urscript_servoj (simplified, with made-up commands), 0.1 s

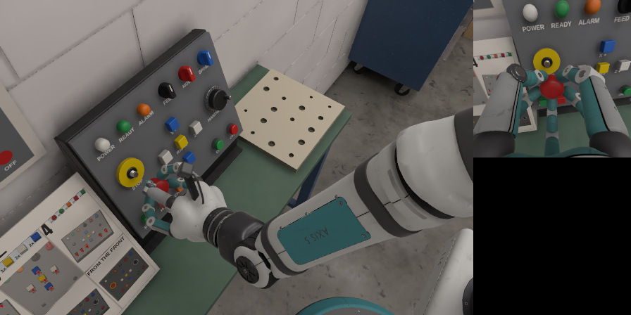R joints -25 22 134 -140 48 -49, 626 135 225, 92 -9 -38, -37 -50 -78, 32, tips 0 -24 146, 22 -7 146, 14 19 146, -15 20 146, -23 -8 146. Torso joints 774. Base. Camera 335 341 831, 31 -47 -83, -81 -59 4
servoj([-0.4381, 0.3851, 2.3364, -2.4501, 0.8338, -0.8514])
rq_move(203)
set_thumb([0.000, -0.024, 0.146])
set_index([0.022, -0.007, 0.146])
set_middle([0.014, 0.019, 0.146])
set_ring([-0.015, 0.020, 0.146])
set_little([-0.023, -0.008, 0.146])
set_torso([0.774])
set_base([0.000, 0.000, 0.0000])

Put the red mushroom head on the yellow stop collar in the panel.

servoj([-0.3932, 0.3683, 2.3350, -2.5853, 0.7927, -0.8724])
rq_move(226)
set_thumb([0.000, -0.015, 0.141])
set_index([0.009, -0.003, 0.140])
set_middle([0.005, 0.007, 0.139])
set_ring([-0.008, 0.008, 0.139])
set_little([-0.007, -0.002, 0.138])
